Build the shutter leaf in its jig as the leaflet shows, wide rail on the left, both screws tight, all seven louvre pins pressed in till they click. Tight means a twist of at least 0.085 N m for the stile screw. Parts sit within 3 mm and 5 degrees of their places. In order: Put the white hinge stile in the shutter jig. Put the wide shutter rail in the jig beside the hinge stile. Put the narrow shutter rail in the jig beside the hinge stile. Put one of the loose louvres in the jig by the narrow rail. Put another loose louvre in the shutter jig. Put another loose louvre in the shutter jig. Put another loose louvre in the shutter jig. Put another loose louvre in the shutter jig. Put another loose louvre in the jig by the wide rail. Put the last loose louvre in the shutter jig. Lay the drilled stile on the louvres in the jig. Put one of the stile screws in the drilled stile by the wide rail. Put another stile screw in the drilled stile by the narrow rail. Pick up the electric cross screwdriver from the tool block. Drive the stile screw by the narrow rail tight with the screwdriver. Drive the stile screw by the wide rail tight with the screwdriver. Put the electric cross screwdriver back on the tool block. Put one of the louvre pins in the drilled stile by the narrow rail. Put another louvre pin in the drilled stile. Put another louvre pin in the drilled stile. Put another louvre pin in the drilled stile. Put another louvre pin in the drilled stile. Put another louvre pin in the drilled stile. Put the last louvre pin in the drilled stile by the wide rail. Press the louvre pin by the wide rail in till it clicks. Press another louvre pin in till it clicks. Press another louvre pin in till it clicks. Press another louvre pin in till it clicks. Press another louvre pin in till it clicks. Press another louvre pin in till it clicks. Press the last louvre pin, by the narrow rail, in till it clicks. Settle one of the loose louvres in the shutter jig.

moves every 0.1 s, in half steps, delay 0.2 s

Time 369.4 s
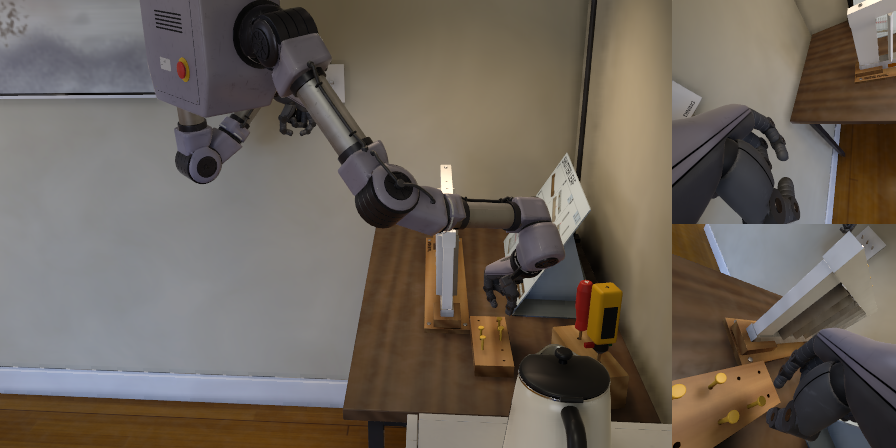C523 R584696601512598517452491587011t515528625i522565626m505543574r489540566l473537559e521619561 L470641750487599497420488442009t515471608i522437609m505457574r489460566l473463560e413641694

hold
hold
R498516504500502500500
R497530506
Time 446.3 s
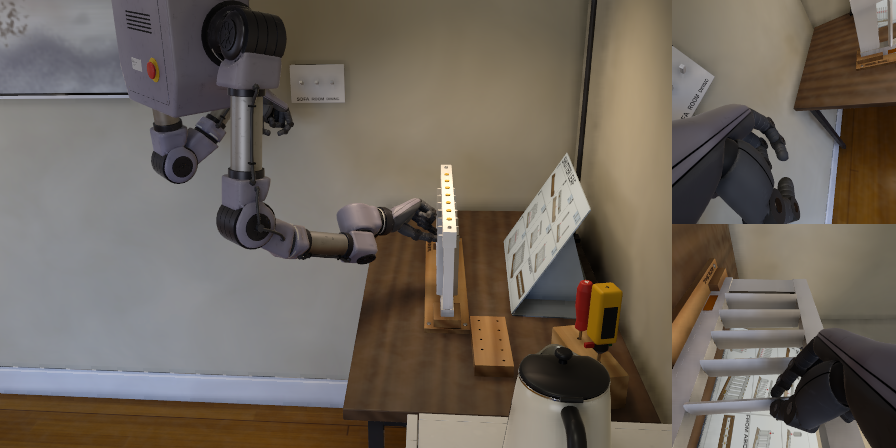C523 R557680660586550490532464588000t514536624i521552626m505544568r488541560l473539555e454639588 L455641752487599497420488442009t515471608i522437609m505457574r489460566l473463560e398641696

Rt501506498i499495498
Rt501502500i500499500m500501500l500500501
Rt500499500i500501500m500500501r500500501l500500501
hold
Rt500499500i500501500
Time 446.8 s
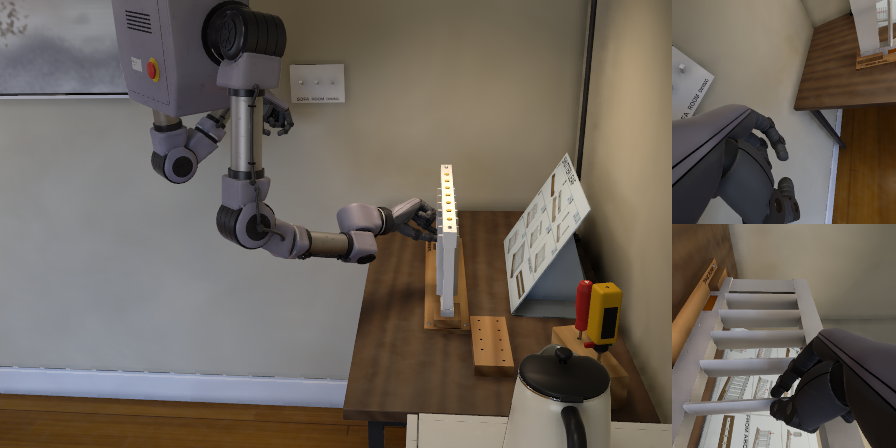C523 R557680660586550490532464588000t514536624i521552626m505544567r488541559l473539554e454639588 L455641752487599497420488442009t515471608i522437609m505457574r489460566l473463560e398641696

Rt500499500i500503500
Rt501498500i501507500
Rt501494499i501514499m500500502r500500501l500499501
Rt501491499i502517497m500500504r500499503l500499503
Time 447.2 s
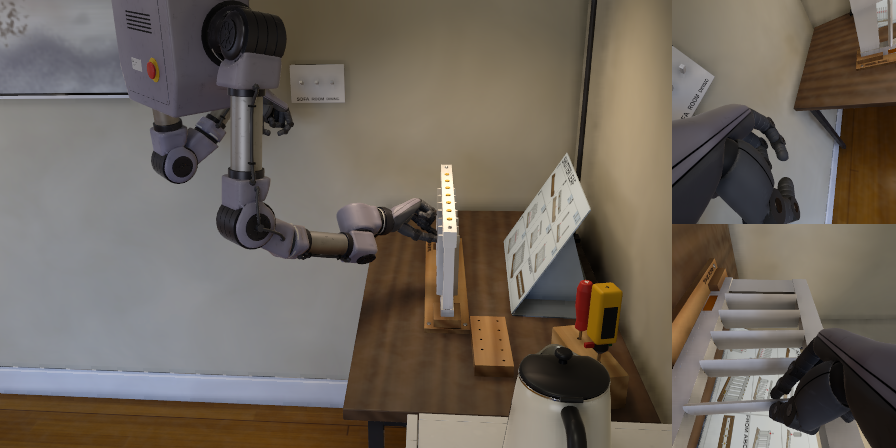C523 R557680660586550490532464588000t514534625i521551626m505544568r488541560l473539555e454639588 L455641752487599497420488442009t515471608i522437609m505457574r489460566l473463560e398641696

Rt500493500i501511500m500500505r500499504l500499503
Rt500497500i500504501r500499504l500500503
Rt500501500m500500502l500500502
Ri500498500m500500501
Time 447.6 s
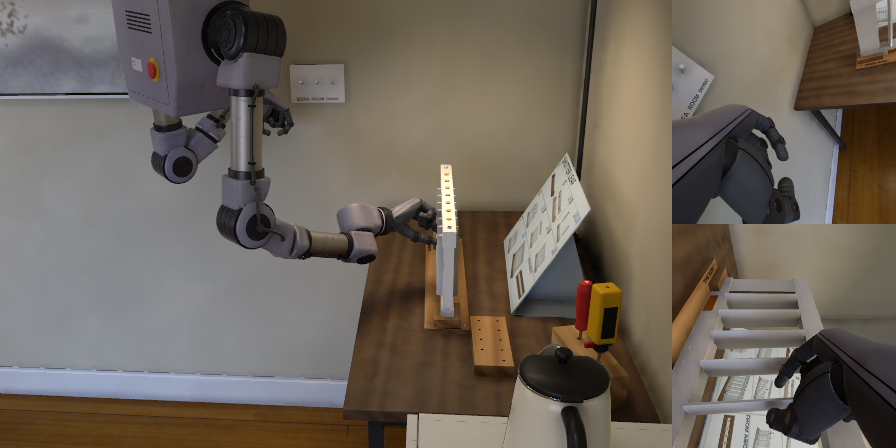C523 R557680660586550490532464588014t515526624i522567624m505544572r489540563l473538557e454639588 L455641752487599497420488442009t515471608i522437609m505457574r489460566l473463560e398641696

Rm500500501
R498498500
R486490501
R474484505
R472486505
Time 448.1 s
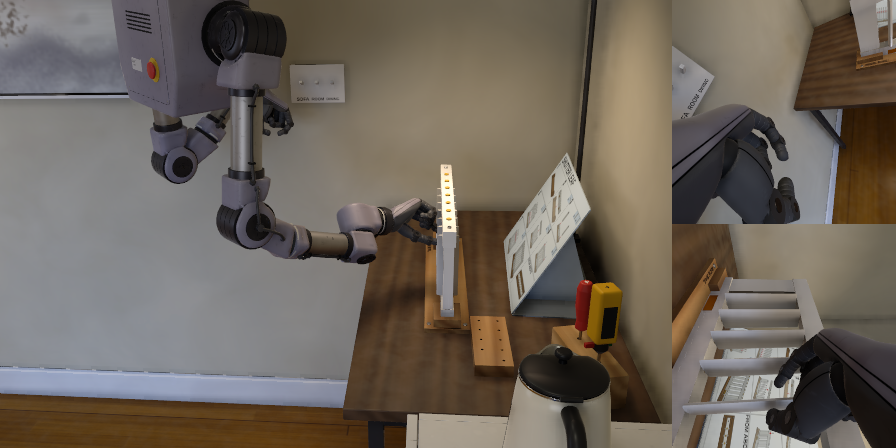C523 R557680660586550490532464588013t515527624i522566625m505544574r489540566l473538559e454639588 L455641752487599497420488442009t515471608i522437609m505457574r489460566l473463560e398641696

R478488502
R486490501
R492494501
R496498500
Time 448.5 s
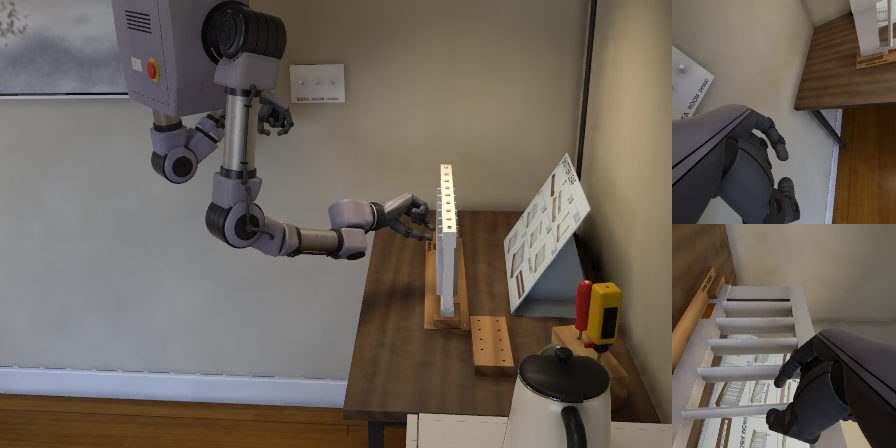C523 R552677660586550490532464588013t515527624i522566625m505544574r489540566l473538559e449639589 L455641752487599497420488442009t515471608i522437609m505457574r489460566l473463559e398641696

hold
hold
R512506499
R522512498
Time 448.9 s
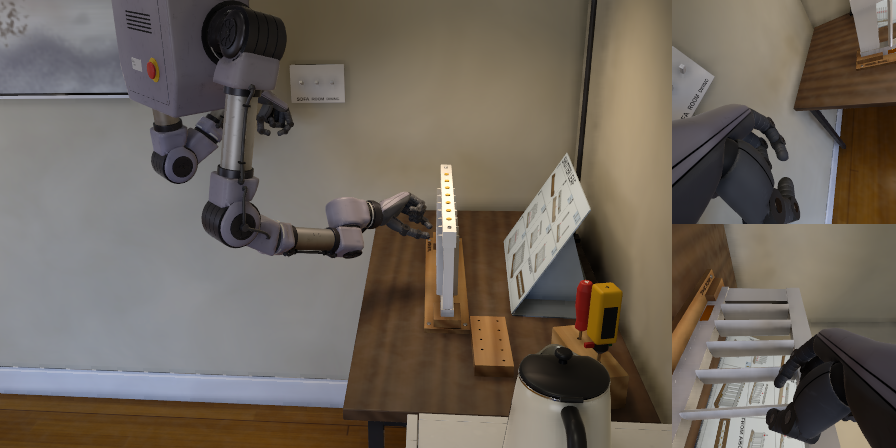C523 R550676660586550490532464588013t515527624i522566625m505544574r489540566l473538559e447638589 L455641752487599497420488442009t515471608i522437609m505457574r489460566l473463560e398641696

R526514495
R524514496
R518512496
R514506499
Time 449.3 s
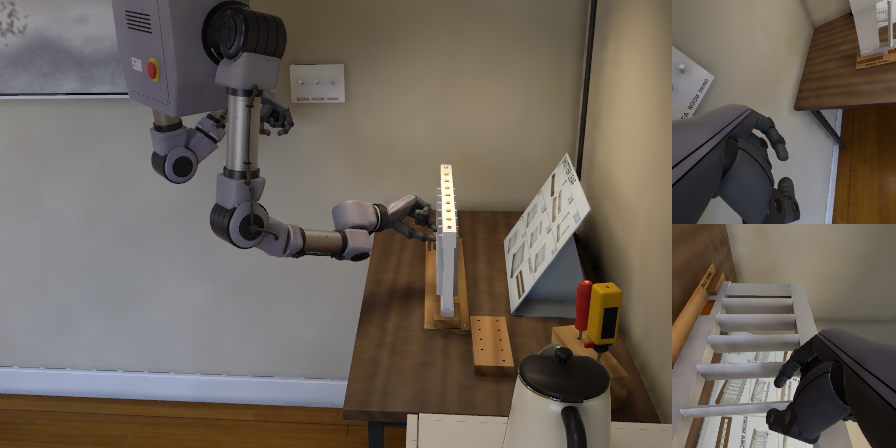C523 R555678660586550490532463588013t515527624i522566625m505544574r489540566l473538559e451639588 L455641752487599497420488442009t515471608i522437609m505457574r489460566l473463560e398641696

hold
R502502500
hold
hold
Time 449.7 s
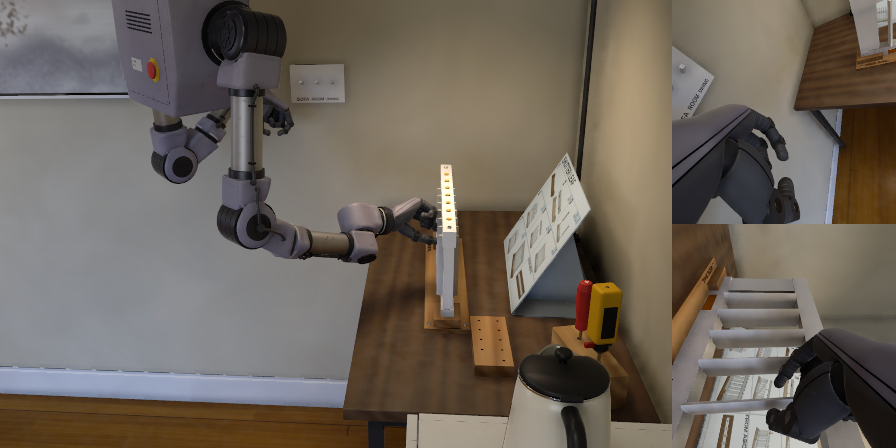C523 R557679660586550490532463588013t515527624i522566625m505544574r489540566l473538559e455639588 L455641752487599497420488442009t515471608i522437609m505457574r489460566l473463560e398641696

R500500502t500501500i500499500
R498500502500498502500t500504500i499496500
hold
Rt500504500i500496500
Rt500504500i499496500
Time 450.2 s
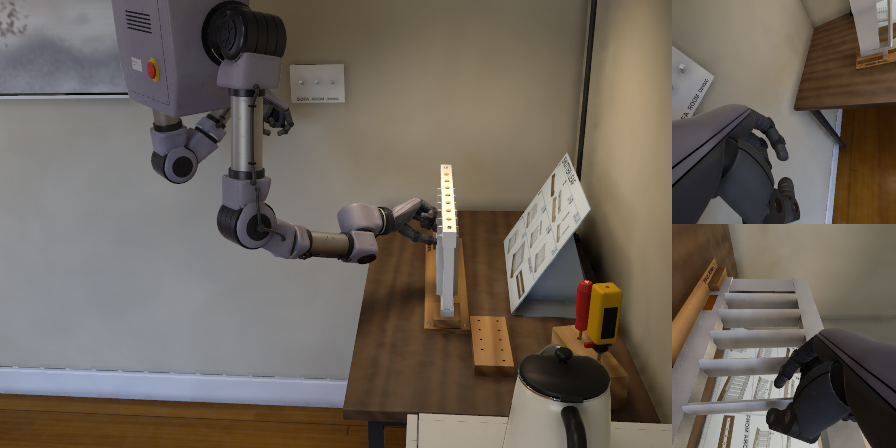C523 R557680660586550490531464588011t515528624i522564625m505544574r489540566l473538559e455639588 L455641752487599497420488442009t515471608i522437609m505457574r489460566l473463560e398641696

Ri500496500
Rt500504500i500495500
Rt500504500i500495500
Rt500504500i500495500
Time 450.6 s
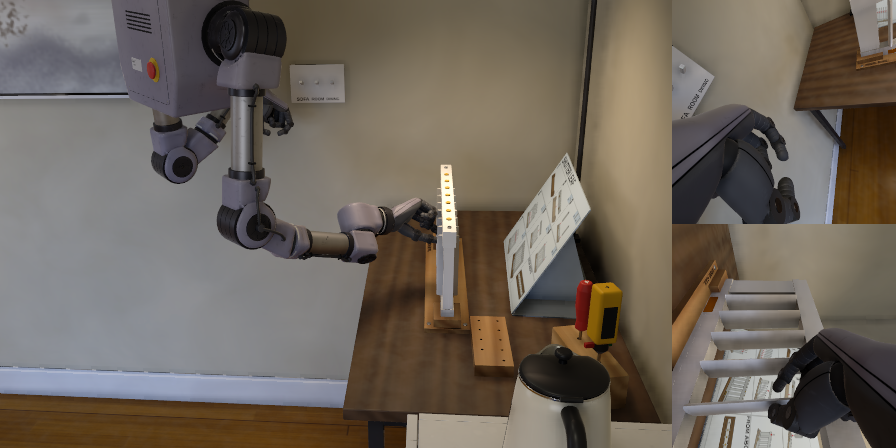C523 R557680660586551490531464588003t515533624i522559626m505544574r489540566l473538559e455639588 L455641752487599497420488442009t515471608i522437609m505457574r489460566l473463560e398641696

Rt500504500i499495500
Rt500501500
Rt501504499i500495498m500500499l500500499
Rt501505498i500495497m500500497r500500497l500500497
